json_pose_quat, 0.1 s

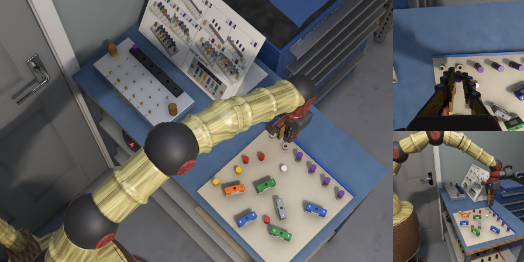R 759 -8 102, 1 0 -100, 10 -100 0, 14. Camera 185 -400 1658, 22 33 -92, 80 -60 -3
{"arm": {"position": [0.759, -0.008, 0.102], "rotation": [0.001, 0.999, 0.048, 0.005], "gripper": 0.014}}

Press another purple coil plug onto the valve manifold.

{"arm": {"position": [0.743, 0.027, 0.131], "rotation": [0.001, 0.999, 0.048, 0.002], "gripper": 0.000}}
